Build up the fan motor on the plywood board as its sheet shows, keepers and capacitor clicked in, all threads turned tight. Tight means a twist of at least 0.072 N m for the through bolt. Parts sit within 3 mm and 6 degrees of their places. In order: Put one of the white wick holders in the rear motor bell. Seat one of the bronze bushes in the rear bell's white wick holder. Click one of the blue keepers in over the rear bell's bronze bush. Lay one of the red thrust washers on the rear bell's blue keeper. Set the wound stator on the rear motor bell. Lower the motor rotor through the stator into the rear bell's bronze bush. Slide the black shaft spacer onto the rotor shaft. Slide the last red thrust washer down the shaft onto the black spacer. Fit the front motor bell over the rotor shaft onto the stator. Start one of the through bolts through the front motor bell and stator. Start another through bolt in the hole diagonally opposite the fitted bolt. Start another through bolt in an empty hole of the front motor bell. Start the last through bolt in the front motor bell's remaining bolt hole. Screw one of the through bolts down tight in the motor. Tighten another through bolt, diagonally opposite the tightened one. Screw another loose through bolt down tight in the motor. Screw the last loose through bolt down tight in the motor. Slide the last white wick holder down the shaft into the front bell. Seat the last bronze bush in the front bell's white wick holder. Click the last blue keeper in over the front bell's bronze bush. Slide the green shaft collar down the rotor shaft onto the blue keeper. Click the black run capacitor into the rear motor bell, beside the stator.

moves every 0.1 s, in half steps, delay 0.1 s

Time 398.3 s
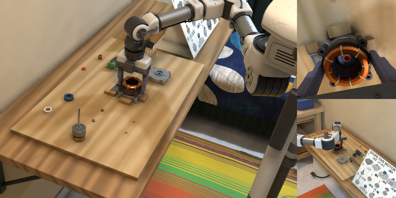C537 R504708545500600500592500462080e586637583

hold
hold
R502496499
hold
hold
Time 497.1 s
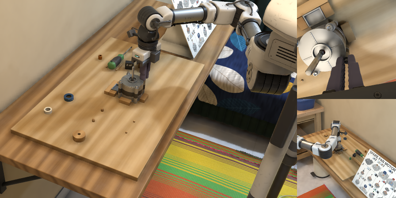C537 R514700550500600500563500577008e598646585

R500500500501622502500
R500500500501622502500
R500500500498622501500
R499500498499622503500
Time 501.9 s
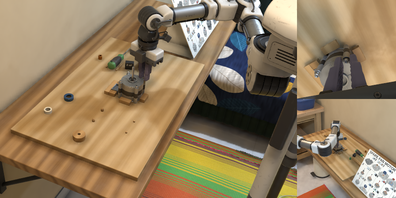C537 R514700549499600500585500448014e598641585

R500500500501378497500e497518502
R500500500499378498500
R500500500499378498500
R500500500500378500500
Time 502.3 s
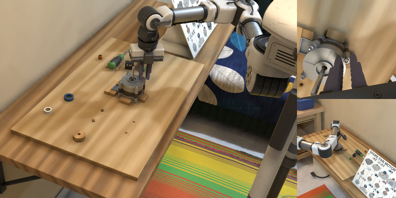C537 R514700549500600500594500534014e598645585

R499502498500378500500
R500502500500378500500
R500500500500378500500
R500500500500386500486
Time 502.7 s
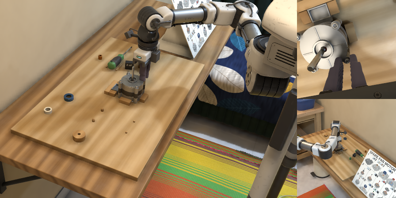C537 R514700549500600500533500594014e598647585

R500500500500426500500
hold
hold
R501500497500500500500
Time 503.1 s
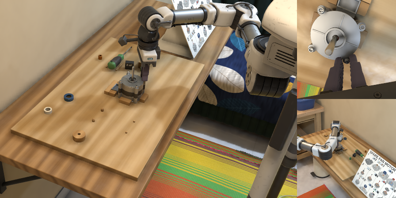C537 R514700550500600500479500598009e598648585

hold
R500500500499508498500
R500500500499550498500
R499500498500594500500e500494500
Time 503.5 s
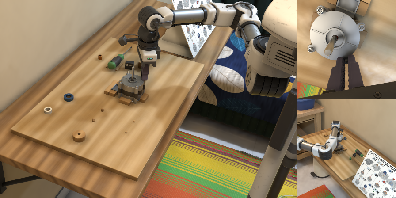C537 R514700550500600500481500598008e598648585

R501500497501616502500
R501500497500622500500
R502500499500622500500e500494500
R500500500500622500500
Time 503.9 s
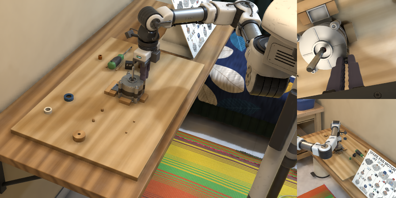C537 R514700550500600500554500584008e598646585

R499500498500622500500
R499498498500622500500
R499498498501622502500
R500498500501622502500
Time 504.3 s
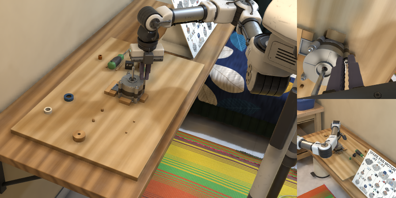C537 R514700550500600500599500511008e598644585

R500498500501622502500
R499498498501622502500
R499498498501622502500
R499498498501622502500
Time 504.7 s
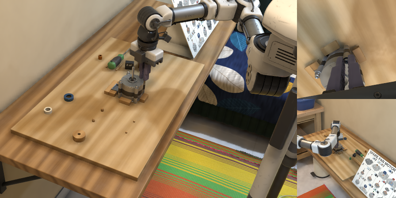C537 R514700550500600500571500429008e598640585

R500498500499624503500e503490498
R500498500499624503500
R500498500500622500500
R499498498500622500500
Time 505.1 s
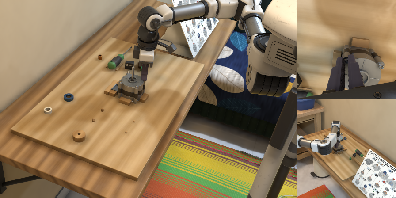C537 R514700549500600500489500401008e598637584

R499498498500622500500
R500498500501622502500
R500498500501622502500
R500498500500622500500e500480496
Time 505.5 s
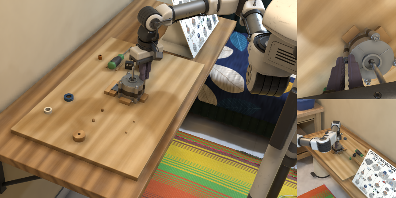C537 R514700549500600500416500446008e598632583

R500498500500622500500
R499498498500622500500
R500498500500622500500
R500498500500614500500
